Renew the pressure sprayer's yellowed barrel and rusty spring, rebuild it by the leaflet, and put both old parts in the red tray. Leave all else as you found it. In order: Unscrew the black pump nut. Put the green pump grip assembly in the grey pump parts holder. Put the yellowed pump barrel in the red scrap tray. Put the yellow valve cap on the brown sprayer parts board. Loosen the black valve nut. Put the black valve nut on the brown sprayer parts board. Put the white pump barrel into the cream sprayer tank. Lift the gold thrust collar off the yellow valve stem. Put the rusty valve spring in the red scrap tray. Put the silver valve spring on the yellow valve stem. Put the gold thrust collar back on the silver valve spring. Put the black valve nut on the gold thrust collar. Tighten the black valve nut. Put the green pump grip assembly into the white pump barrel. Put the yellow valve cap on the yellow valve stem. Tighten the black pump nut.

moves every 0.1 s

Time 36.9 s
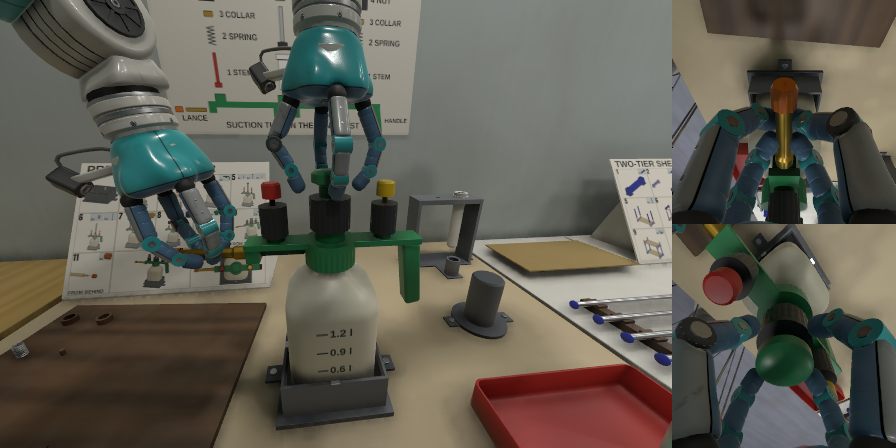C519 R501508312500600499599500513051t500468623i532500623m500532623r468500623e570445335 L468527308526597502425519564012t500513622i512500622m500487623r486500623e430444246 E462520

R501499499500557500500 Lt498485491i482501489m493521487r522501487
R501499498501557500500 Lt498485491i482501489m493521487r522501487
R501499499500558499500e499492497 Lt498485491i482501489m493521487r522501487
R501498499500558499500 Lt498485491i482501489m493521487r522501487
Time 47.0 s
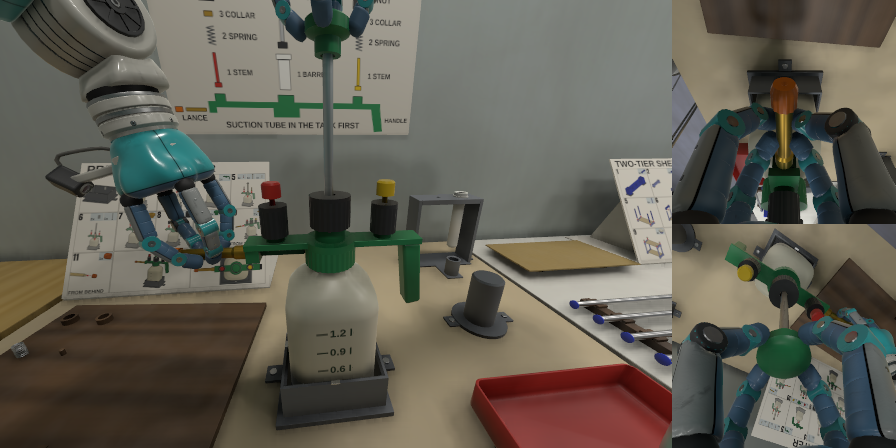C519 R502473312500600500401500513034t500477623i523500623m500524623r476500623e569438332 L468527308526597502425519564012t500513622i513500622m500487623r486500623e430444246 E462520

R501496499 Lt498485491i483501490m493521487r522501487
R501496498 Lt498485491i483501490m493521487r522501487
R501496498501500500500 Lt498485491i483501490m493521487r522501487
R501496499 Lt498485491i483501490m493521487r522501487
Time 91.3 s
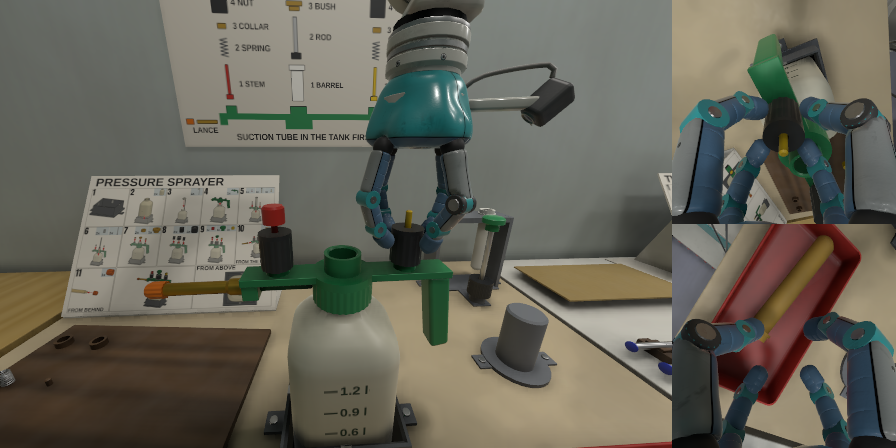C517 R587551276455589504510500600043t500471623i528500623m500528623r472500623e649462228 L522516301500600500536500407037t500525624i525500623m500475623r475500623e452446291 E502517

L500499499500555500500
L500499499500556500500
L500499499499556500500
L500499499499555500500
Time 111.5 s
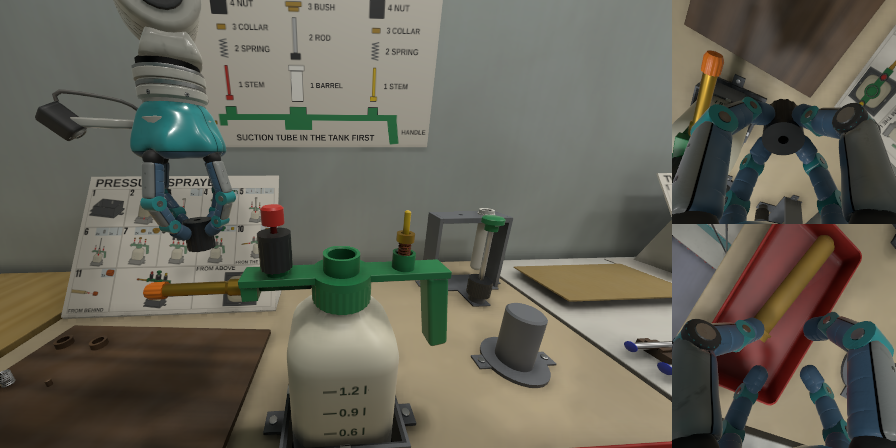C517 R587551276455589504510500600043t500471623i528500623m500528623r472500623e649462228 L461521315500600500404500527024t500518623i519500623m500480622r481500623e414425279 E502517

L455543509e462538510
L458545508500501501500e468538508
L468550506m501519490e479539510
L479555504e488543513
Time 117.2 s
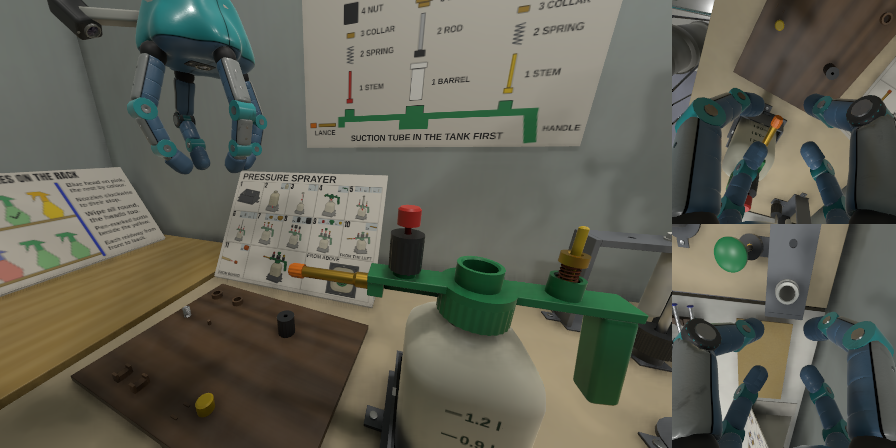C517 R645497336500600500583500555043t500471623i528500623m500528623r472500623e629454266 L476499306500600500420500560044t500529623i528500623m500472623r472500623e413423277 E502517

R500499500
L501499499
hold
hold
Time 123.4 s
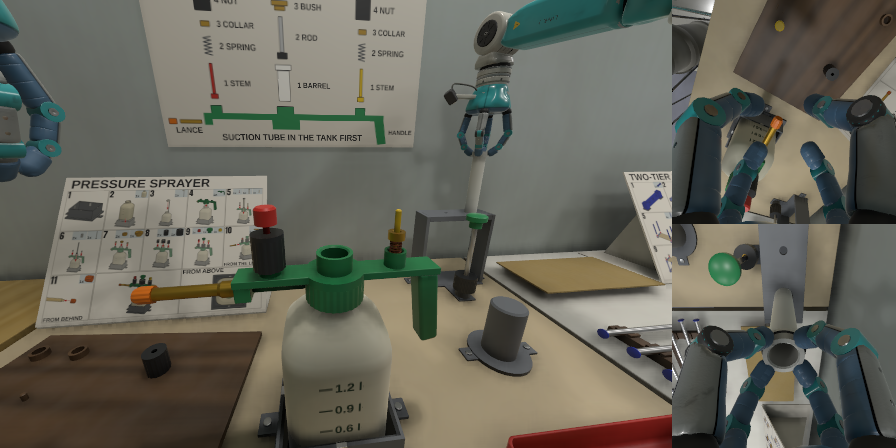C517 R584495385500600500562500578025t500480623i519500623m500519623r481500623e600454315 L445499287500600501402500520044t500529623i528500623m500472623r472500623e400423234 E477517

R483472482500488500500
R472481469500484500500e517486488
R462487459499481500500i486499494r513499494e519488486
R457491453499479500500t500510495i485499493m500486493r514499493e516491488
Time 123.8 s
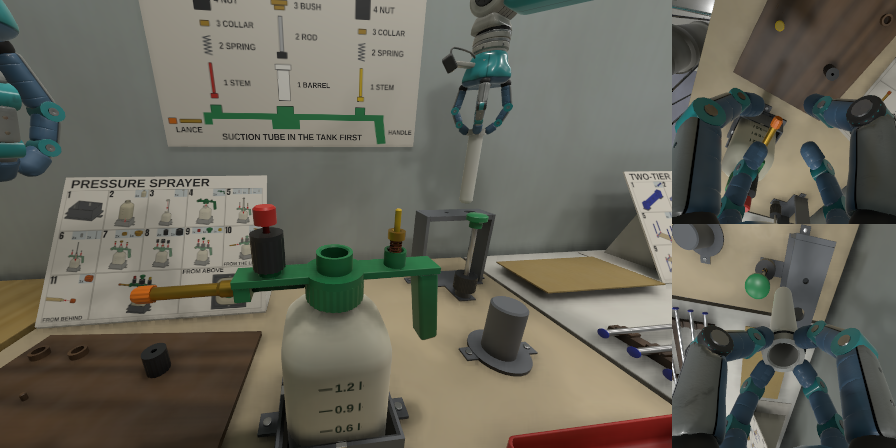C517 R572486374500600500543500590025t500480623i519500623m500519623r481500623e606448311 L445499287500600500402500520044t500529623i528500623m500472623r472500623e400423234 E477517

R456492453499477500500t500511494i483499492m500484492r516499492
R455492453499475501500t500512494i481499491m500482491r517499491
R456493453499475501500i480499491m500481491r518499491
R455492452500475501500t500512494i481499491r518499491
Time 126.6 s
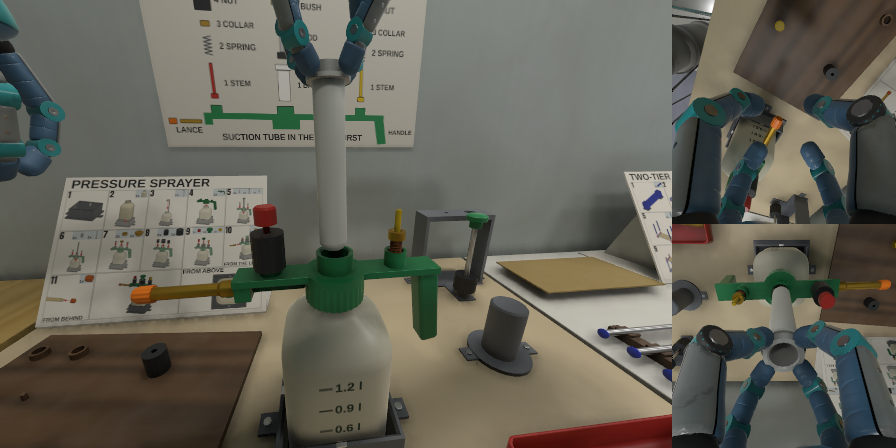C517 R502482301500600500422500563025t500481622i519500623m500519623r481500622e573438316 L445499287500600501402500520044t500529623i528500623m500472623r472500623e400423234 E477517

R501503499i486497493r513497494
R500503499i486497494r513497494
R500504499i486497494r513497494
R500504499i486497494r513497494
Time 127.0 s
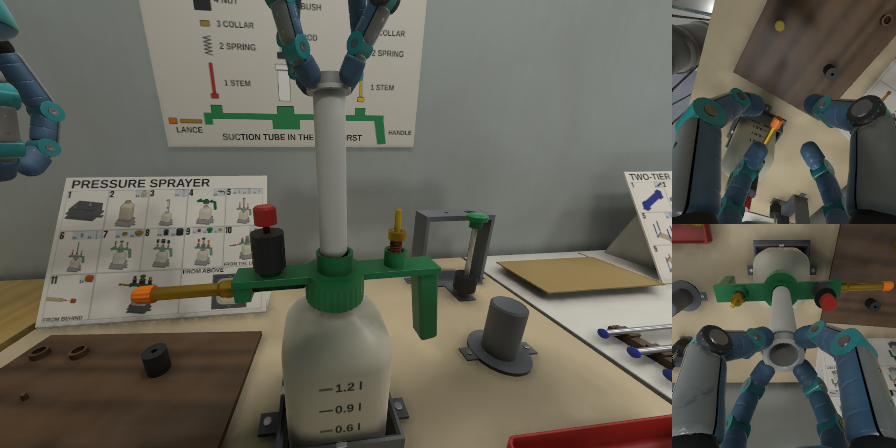C517 R502484301500600500422500563025t500481622i519500623m500519623r481500622e573439316 L445499287500600501402500520044t500529623i528500623m500472623r472500623e400423234 E477517

R500504499i486497494r513497494
R501503499i486497493r513497494
Ri486497493r513497494
Ri486497493r513497494
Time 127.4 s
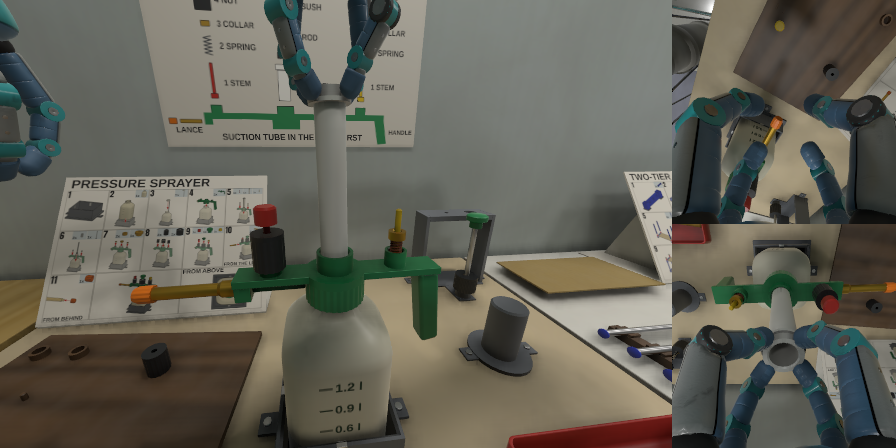C517 R502485301500600500422500563025t500481622i519500623m500519623r481500622e573440317 L445499287500600501402500520044t500529623i528500623m500472623r472500623e400423234 E477517

R500499499i486497494r513497494
Ri486497494r513497494
R500500499i486497494r513497494
R501508499i486497493r513497494
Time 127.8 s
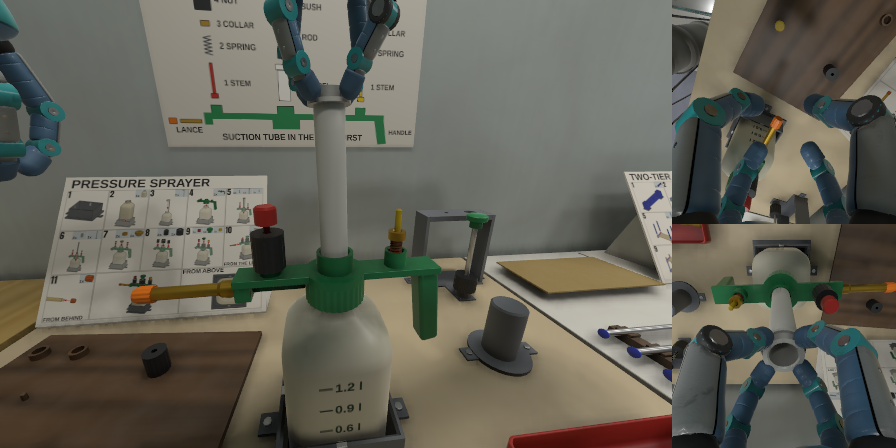C517 R502485301500600500422500563025t500481622i519500623m500519623r481500622e573440317 L445499287500600501402500520044t500529623i528500623m500472623r472500623e400423234 E477517

R501518498i486497493r513497494
R501528498i486497493r513497494
R501536498t500509496i486497494r513497494e500515506
R502539498i486497494r512497494
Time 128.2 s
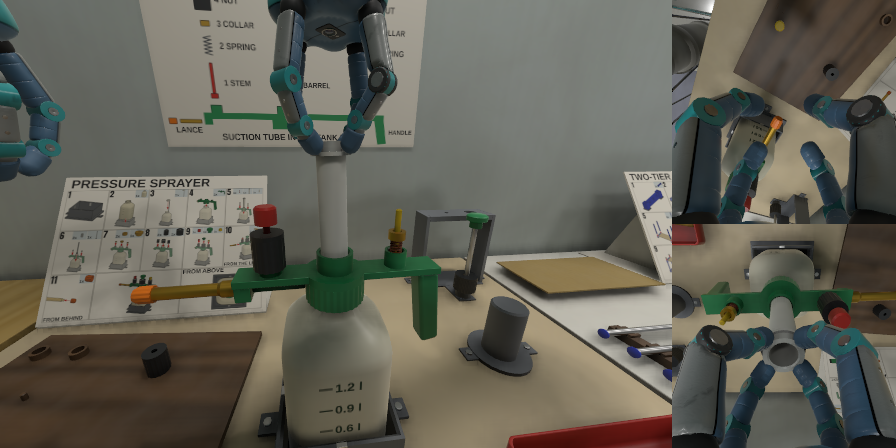C517 R502498301500600500422500563025t500481622i519500623m500519623r481500622e573446319 L445499287500600501402500520044t500529623i528500623m500472623r472500623e400423234 E477517

R502538498i486497494r512497494
R501533498i486497493r512497494
R501526499i486497493r512497494
R501517498t500510496i485497493r513497494
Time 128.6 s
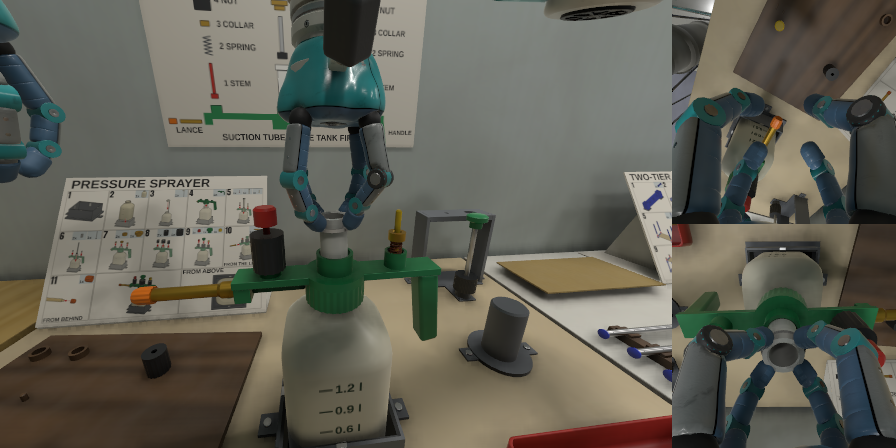C517 R502511301500600500422500563025t500480622i519500623m500519623r481500622e572453321 L445500287500600500402500520044t500529623i528500623m500472623r472500623e400423234 E477517

R501512498t500511495i483497492m501485492r515497493
R500509498t500512494i481496491m501483491r517497492
R500507498t500513494i481496490m501482491r518496491
R500503498i481496490r518496491
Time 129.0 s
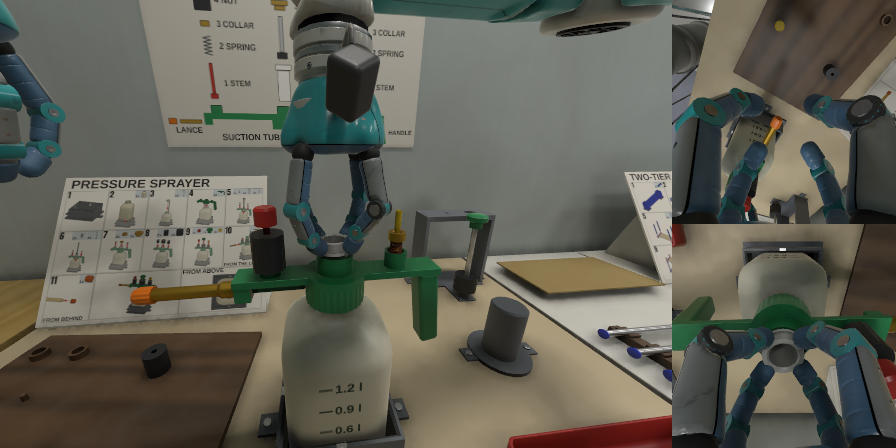C517 R503517301500600500422500563024t500481622i518500623m500519622r481500622e572456322 L445500287500600500402500520044t500529623i528500623m500472623r472500623e400423234 E477517

Ri481496491r518496491
Ri481496491r518496491
Ri481496491r518496491
R500499499i481496490r519496491
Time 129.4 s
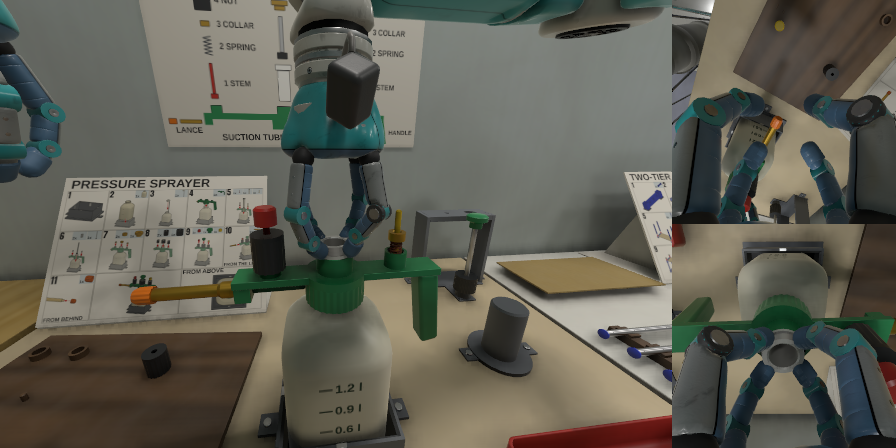C517 R503518301500600500422500563024t500481622i518500623m500519622r481500622e572456322 L445500287500600500402500520044t500529623i528500623m500472623r472500623e400423234 E477517

Ri481496490r519496491
Ri481496490r518496491
Ri481496491r518496491
Ri481496491r518496491
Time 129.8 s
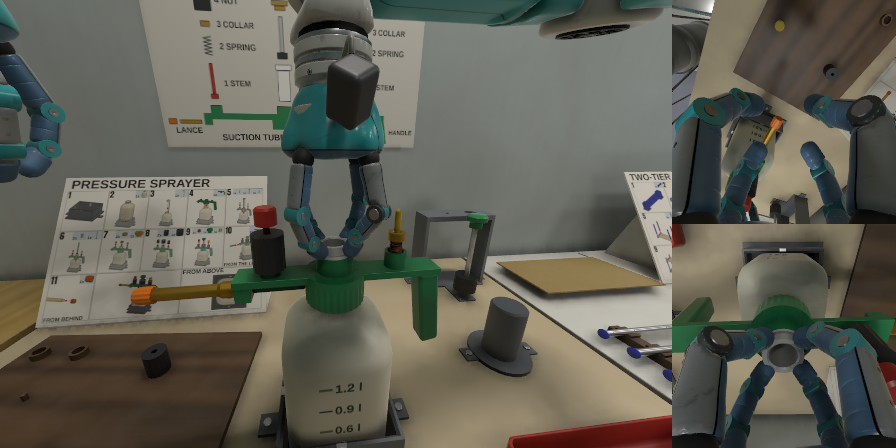C517 R503518301500600500422500563024t500481622i518500623m500519622r481500622e572456322 L445500287500600501402500520044t500529623i528500623m500472623r472500623e400423234 E477517

Ri481496491r519496491
Ri481496490r519496491
Ri481496490r518496491
Ri482498491m500483492r518498492
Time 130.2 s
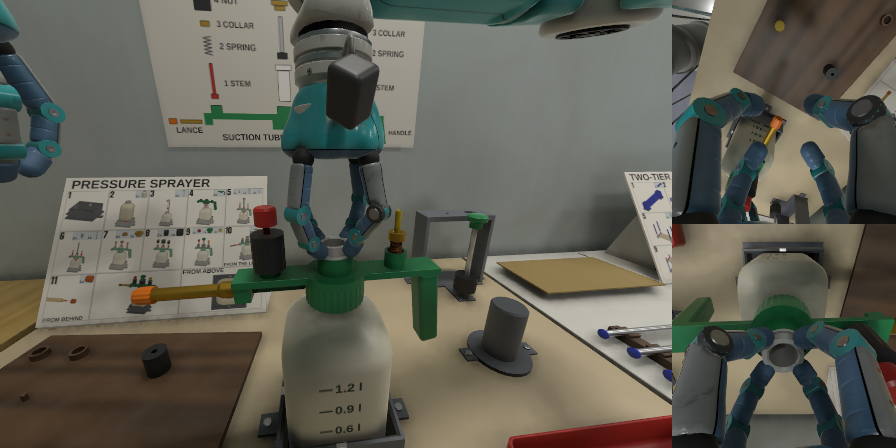C517 R503518301500600500422500563024t500481622i518500623m500519622r481500622e572456322 L445500287500600501402500520044t500529623i528500623m500472623r472500623e400423234 E477517

Rt500506497i491498496m500492496r509498496
Rt500499500i500500501m500500501r500500501
Rt500498500i502500500m500501500r499500500
Rt500497500i503500500m500502500r498500500
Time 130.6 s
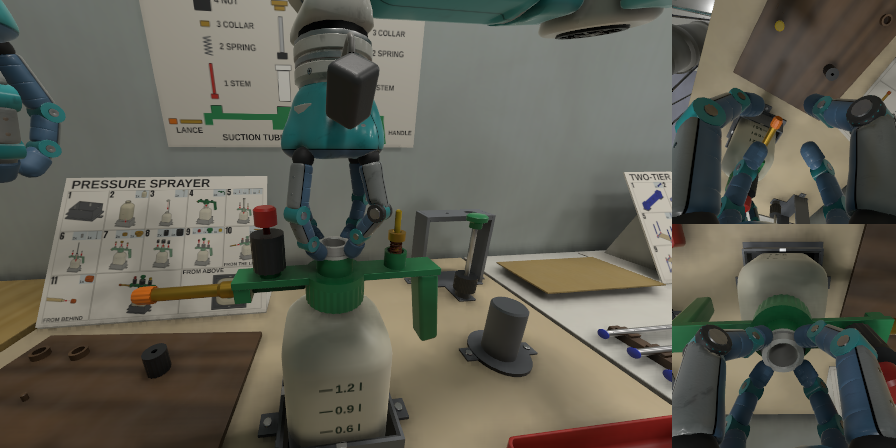C517 R503518301500600500422500563028t500479623i520500624m500520623r479500623e572456322 L445500287500600501402500520044t500529623i528500623m500472623r472500623e400423234 E477517

Rt500497500i504500499m500503499r497500499
Rt500494500i508500500m500508500r493500500
Ri507500500m500507500r493500500
Rt500496500r496500500
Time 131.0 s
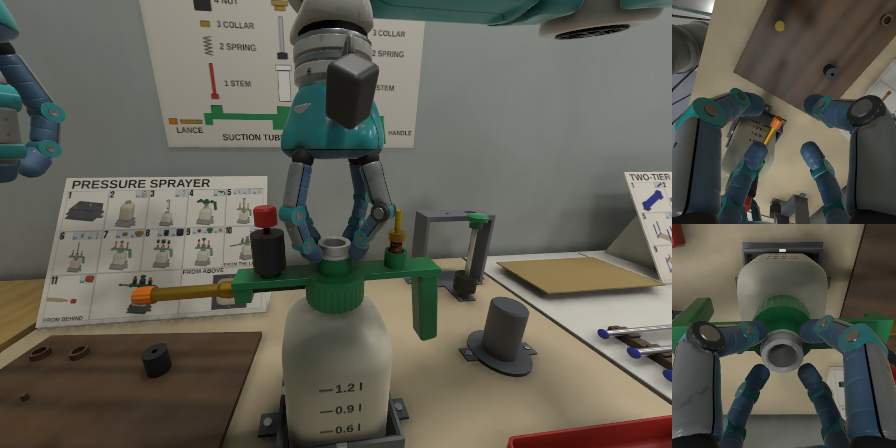C517 R503518301500600500422500563040t500473623i526500623m500526623r473500623e572456322 L445500287500600501402500520044t500529623i528500623m500472623r472500623e400423234 E477517

Rr498500500
hold
R501493499
R501483499
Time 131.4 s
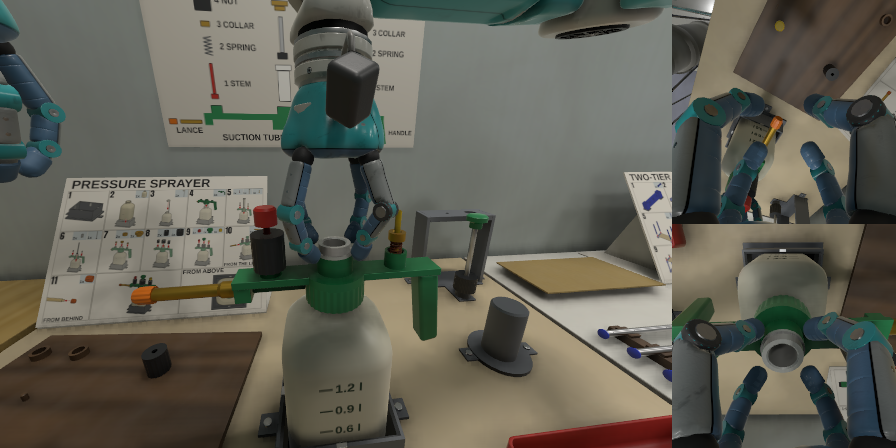C517 R503517301500600500422500563043t500472623i528500623m500528623r471500623e572456322 L445500287500600501402500520044t500529623i528500623m500472623r472500623e400423234 E477517

R503474499500499500500
R508470500500498500500
R518473502
R529479503500498500500
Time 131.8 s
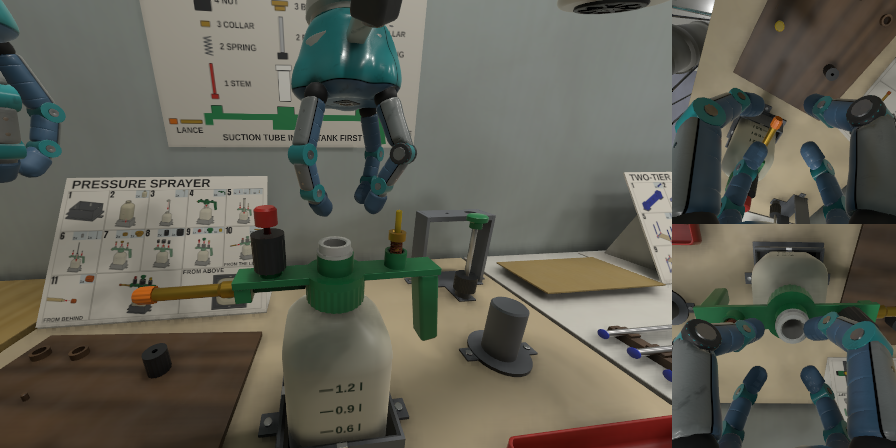C517 R507506301500600500421500561043t500472623i528500623m500528623r471500623e577451320 L445500287500600501402500520044t500529623i528500623m500472623r472500623e400423234 E477517

R532486503
R528492503500499500500
R518496502
hold
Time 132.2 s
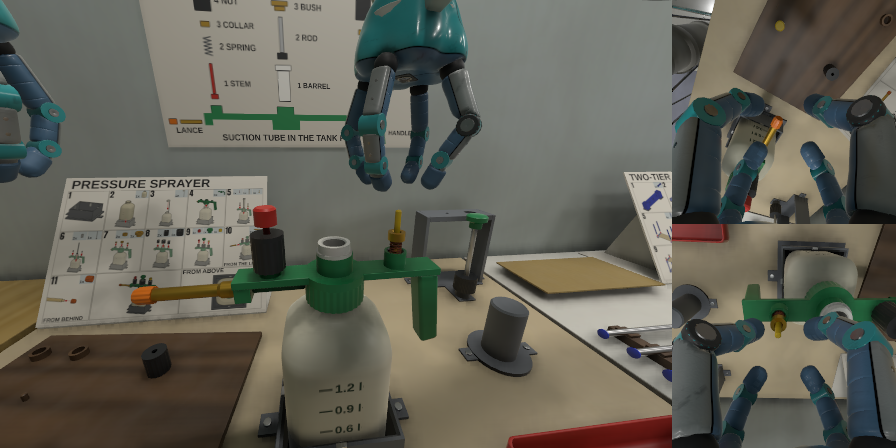C517 R518502303499600500420499560043t500472623i528500623m500528623r471500623e589449318 L445500287500600501402500520044t500529623i528500623m500472623r472500623e400423234 E477517

hold
R500501499i499500500
R501509500t500504501i495500500m500496501r504500501
R501518500m500496501e499506502
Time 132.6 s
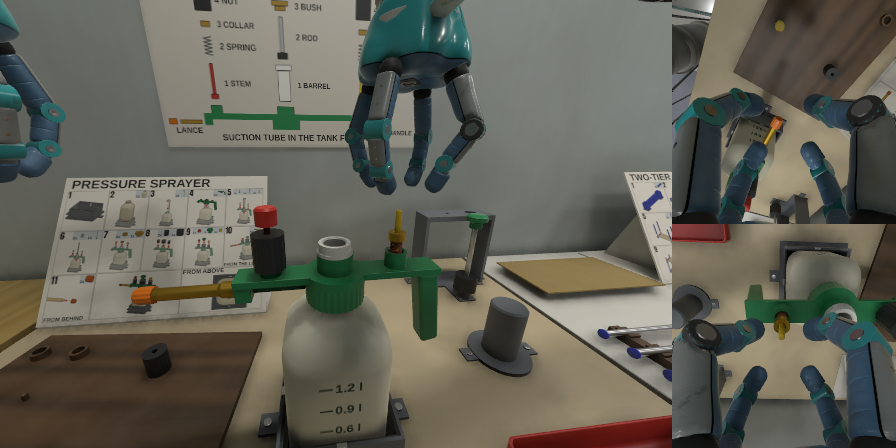C517 R518504303500600500420500560042t500472623i527500623m500528623r472500623e590450318 L445500287500600501402500520044t500529623i528500623m500472623r472500623e400423234 E477517

R500524500t500505500i495500500m500495500r504500500
R500525500i498500500r503500500
R500521499t500505498i493500498m500492497r507500498
R501513499t500502500i498500500m500497500r503500500
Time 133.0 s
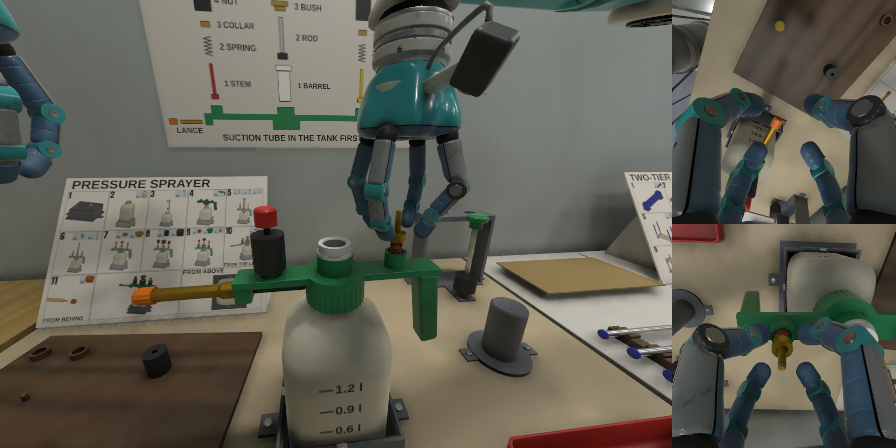C517 R518515303500600500420500560031t500478623i522500623m500522623r477500623e589455319 L445500287500600501402500520044t500529623i528500623m500472623r472500623e400423234 E477517

R500506499t500504499i494500498m500494498r506500498
R500501499t500499501i501500501m500501501r499500501
Rt500499501r499500501
hold
Rt500504500i496500500m500497500r504500500
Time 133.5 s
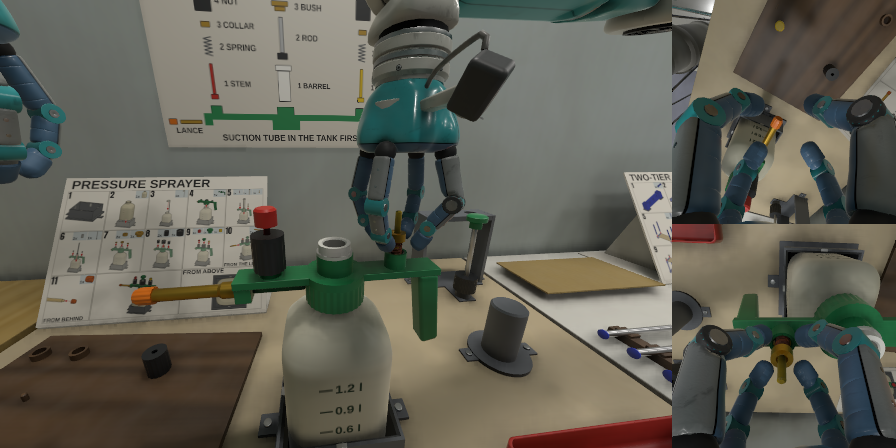C517 R518517303500600500420500560028t500479623i521500623m500520623r479500623e589456320 L445500287500600501402500520044t500529623i528500623m500472623r472500623e400423234 E477517

Rt500506500i495500500m500495500r505500500
Rt500506500i494500500r506500500
Rt500505500i495500500m500495500r505500500
Rt500506500i494500500m500495500r506500500
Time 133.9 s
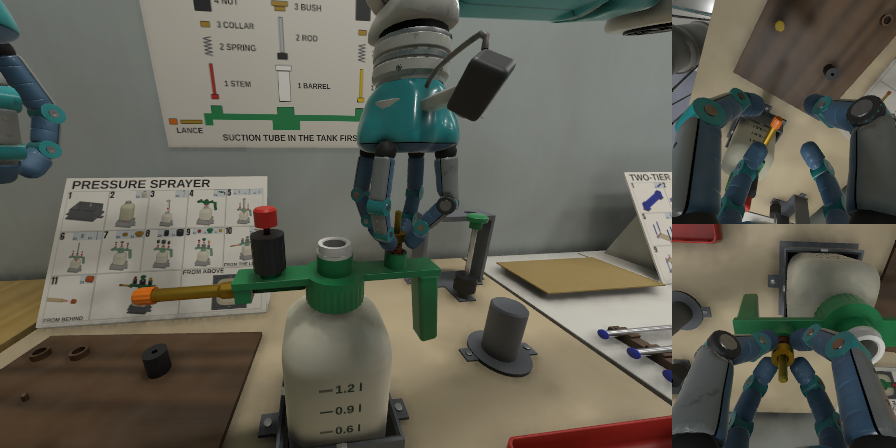C517 R518517303500600500420500560017t500485623i515500623m500516623r484500623e589456320 L445500287500600501402500520044t500529623i528500623m500472623r472500623e400423234 E477517

Rt500506500i494500500m500495500r506500500
Rt500501499i498500499m500499499r502500499
Rt500504497i494500496m500493496r507500496
Rt500508495i489500493m500488493r512500493
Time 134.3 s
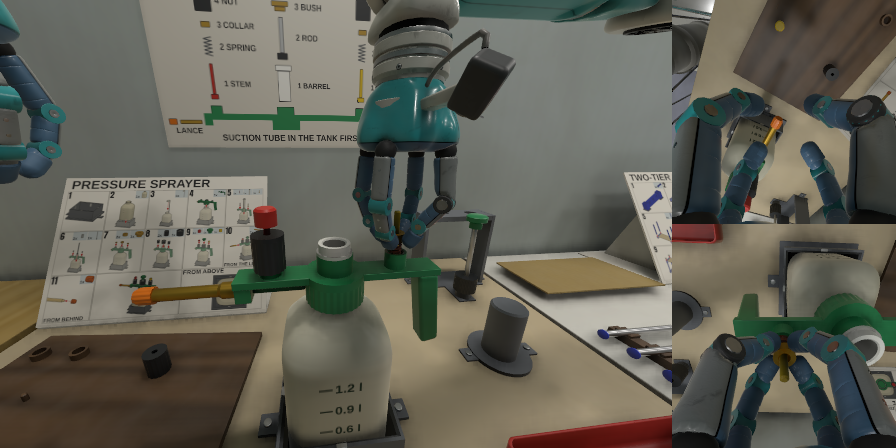C517 R518516303500600500420500560013t500487624i513500624m500514623r486500624e589456320 L445500287500600501402500520044t500529623i528500623m500472623r472500623e400423234 E477517

Rm500489495r511500494
R500498499i490500495
R500494499m500490496
R500488500
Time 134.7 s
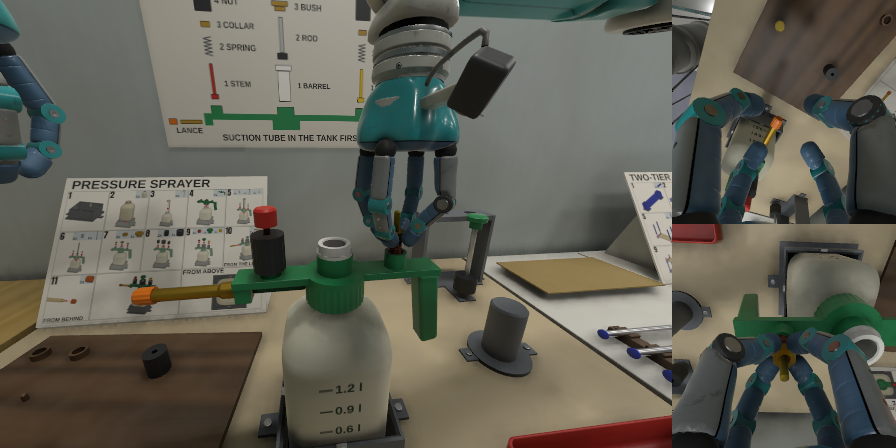C517 R518516303500600500420500560012t500488623i512500623m500513623r487500623e589456320 L445500287500600501402500520044t500529623i528500623m500472623r472500623e400423234 E477517

R500482500
R500478500
R498478503500504499500
R494481509500508500500
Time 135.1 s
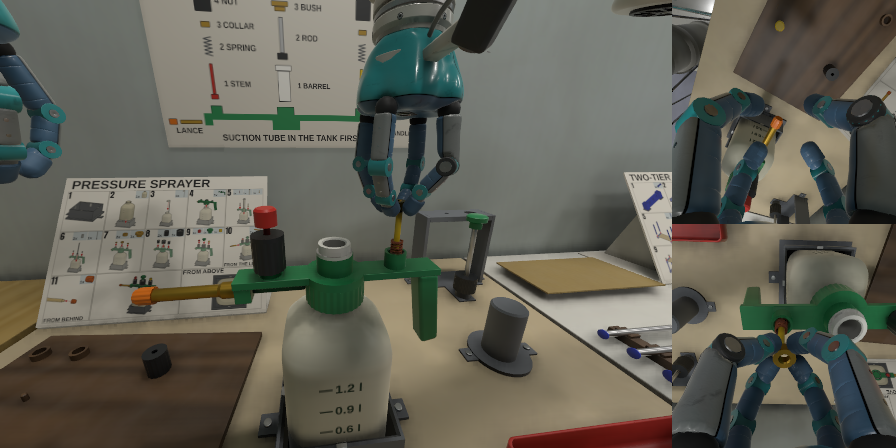C517 R518508304500600500421500562012t500488623i512500623m500513623r487500623e589452319 L445500287500600501402500520044t500529623i528500623m500472623r472500623e400423234 E477517

R484489522500512500500
R476496534500515500500e480499504
R474502536500515500500
R478503531501513500500
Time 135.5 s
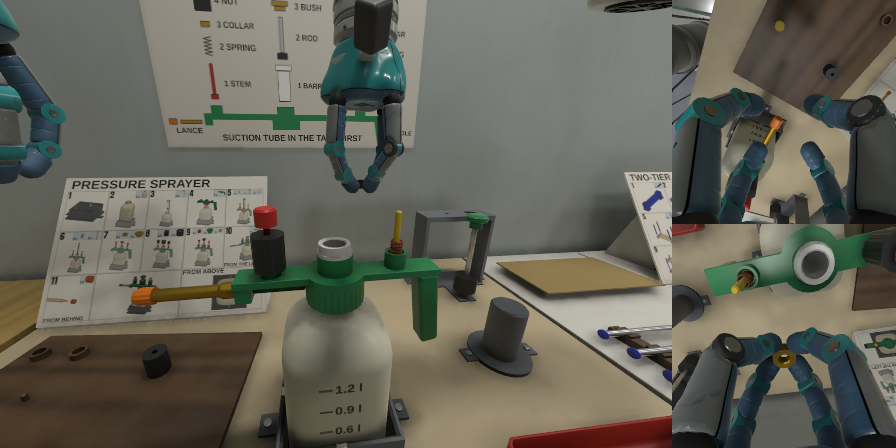C517 R509506316500600499435501576012t500488623i512500623m500513623r487500623e582452320 L445500287500600501402500520044t500529623i528500623m500472623r472500623e400423234 E477517

R488502518
R497499506501502500500
hold
hold
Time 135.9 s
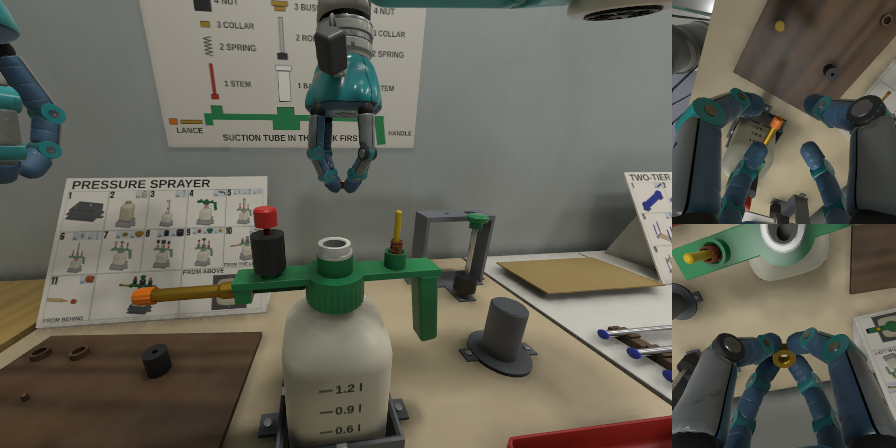C517 R506506321500600500440500580012t500488623i512500623m500513623r487500623e578453321 L445500287500600501402500520044t500529623i528500623m500472623r472500623e400423234 E477517

R500499499
B500500494
B500500483
B500500470
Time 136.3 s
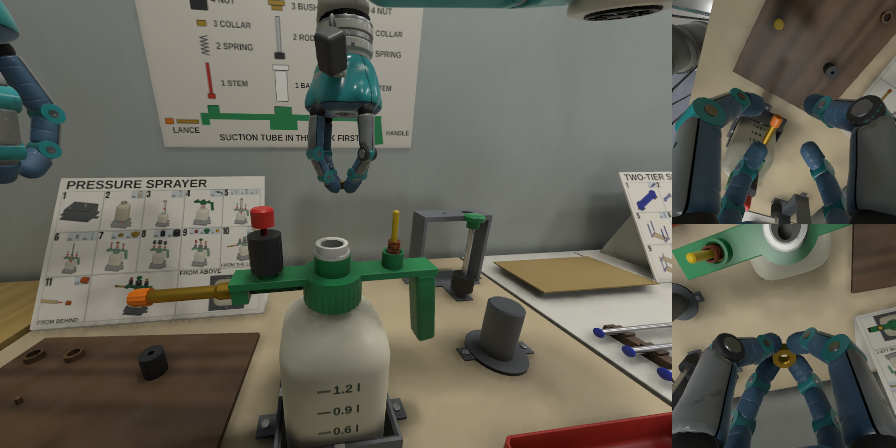C517 R506506321500600500440500580012t500488623i512500623m500513623r487500623e580453320 L445500287500600500402500520044t500529623i528500623m500472623r472500623e400423235 E477517

B500499459
R502499499 L501499500 B500498449
L501499501 B500496441
R501499500500501500500 B500495433
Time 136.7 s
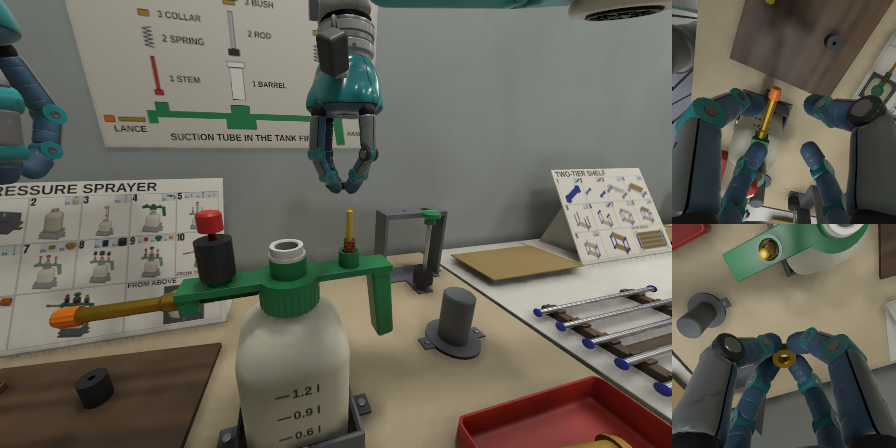C517 R506507321500600500440500580012t500488623i512500623m500513623r487500623e579453321 L445500288500600501402500520044t500529623i528500623m500472623r472500623e400424235 E477517

Rt500507497i491500496m500489494 B500492428
B500490426
R501499500 L501499500 B500487426
B500485427
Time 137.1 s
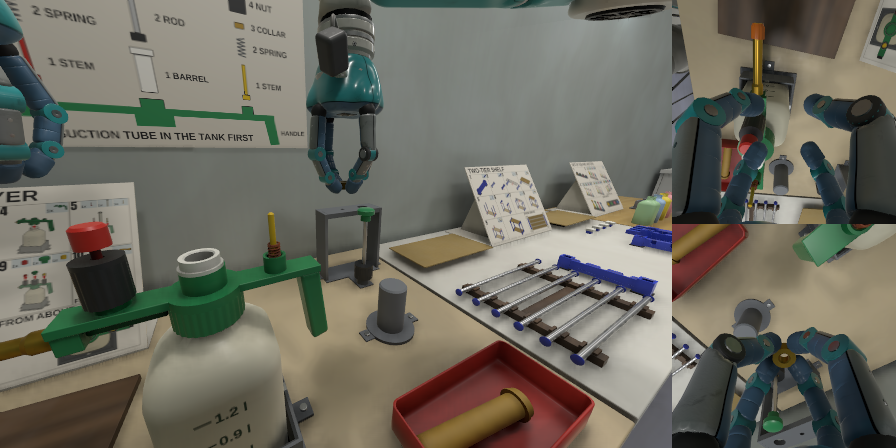C517 R506506321500600500441500581012t500488623i513500623m500513623r487500623e579453321 L445500288500600501402500520044t500529623i528500623m500472623r472500623e400424235 E477517

B500482430
L500499499 B500479434
B500476441
B501474446
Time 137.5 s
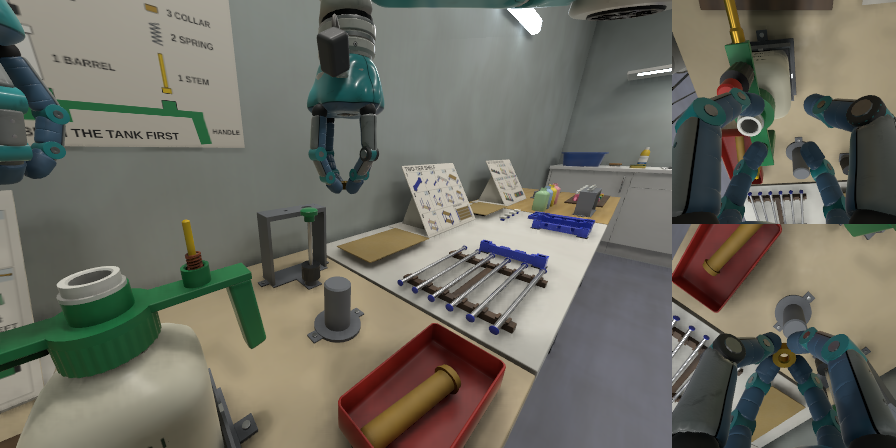C517 R506507321500600500441500581012t500488623i513500623m500513623r487500623e579453320 L445500288500600500402500520044t500529623i528500623m500472623r472500623e400424235 E477517

B502472451
B503470462
R499499500 B504469475
L499499499 B504468488
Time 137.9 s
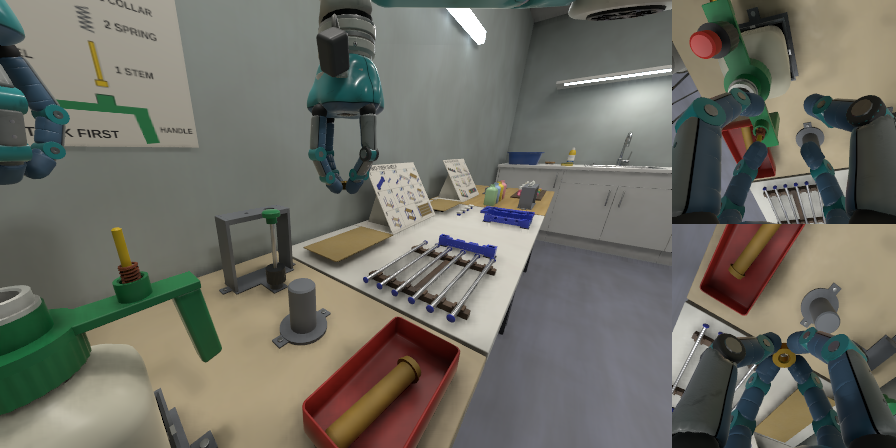C517 R506507321500600500441500581012t500488623i513500623m500513623r487500623e579453320 L445500288500600500402500520044t500529623i528500623m500472623r472500623e400424235 E477517

hold
R500498498500499500500
R500498499
hold
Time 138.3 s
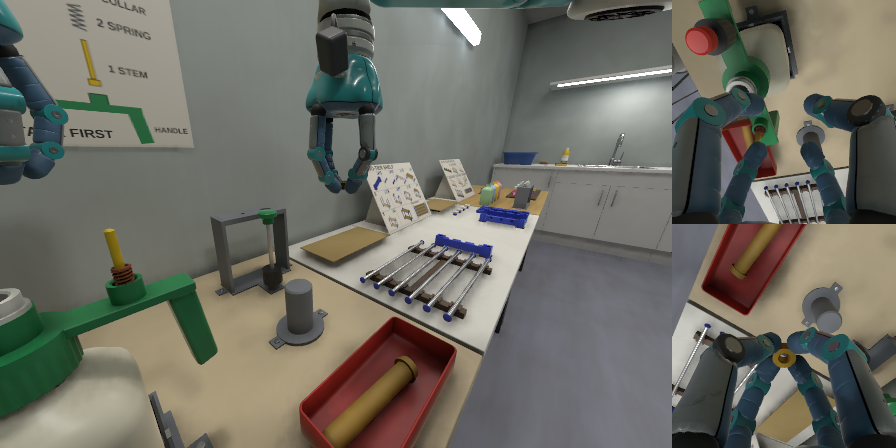C517 R506506321500600500440500580012t500488623i513500623m500513623r487500623e579453321 L445500288500600501402500520044t500529623i528500623m500472623r472500623e400423235 E477517

Rt500508496i490500495m500490495r509500495
L500498498
hold
hold
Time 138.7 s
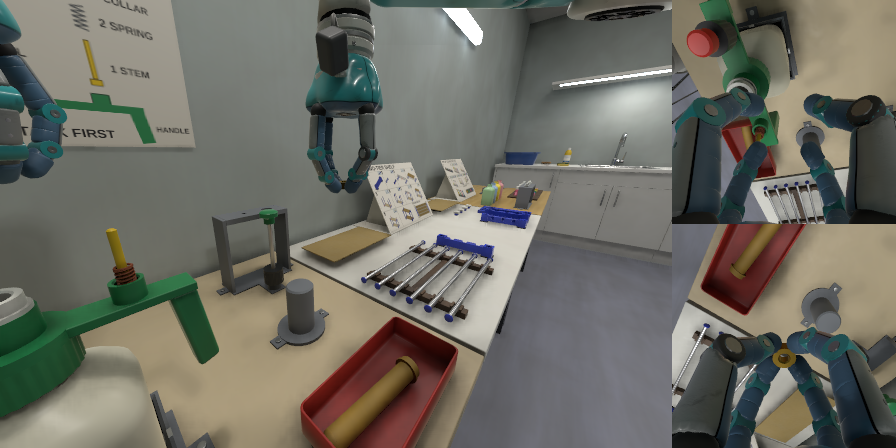C517 R506506321500600500440500580012t500488623i512500623m500513623r487500623e579453321 L445500287500600501402500520044t500529623i528500623m500472623r472500623e400423235 E477517

hold
B500500500 E504500
E523500
E554500
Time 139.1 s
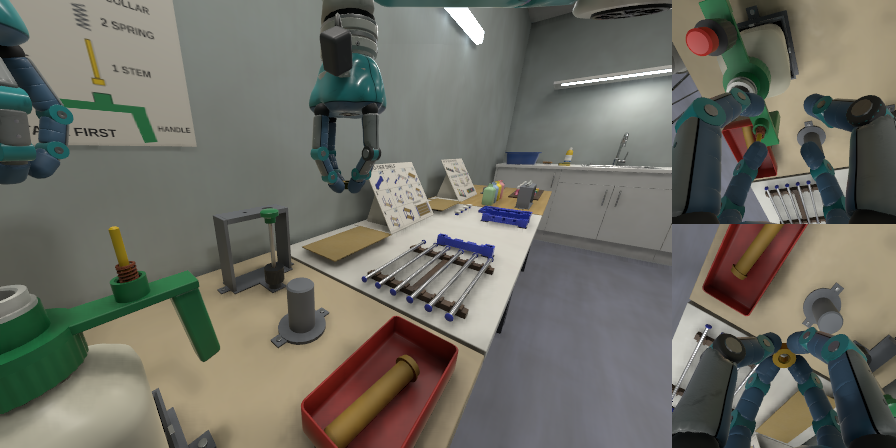C517 R508506321500600500442500582012t500488623i512500623m500513623r487500623e581453319 L446500289500600500403500523044t500529623i528500623m500472623r472500623e400423237 E478517

R499499499 L500498499 E588500
L498500500 E614500
E625500
R501497497 E618500
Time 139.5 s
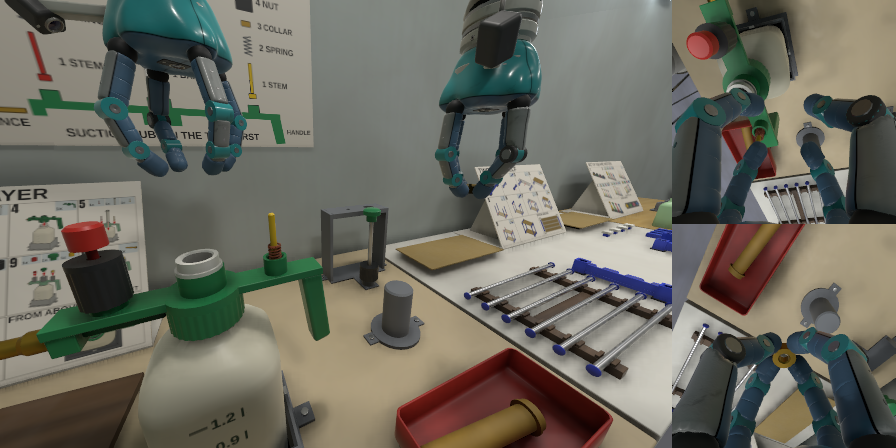C517 R547507311500600500481500598012t500488623i512500623m500513623r487500623e612453279 L477500307500600500420500561044t500529623i528500623m500472623r472500623e414423278 E503517

R501498498 L501498499 E593500
E558500
hold
hold
